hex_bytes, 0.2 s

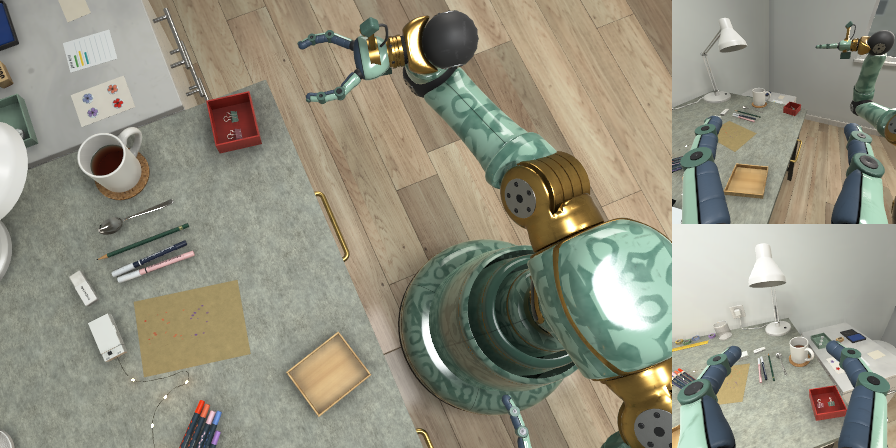R -33 674 355, -98 14 -15, -14 4 99, 61, tips 0 -37 97, 0 35 97. L 157 707 -71, -65 7 76, 76 0 65, 83, tips 0 50 96, 0 -49 97. Camera 1047, 0 97 23, 100 0 0

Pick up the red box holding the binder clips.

6419488E680C7217EF73B80082E8098007B8808800800800800800800000800800800800800800
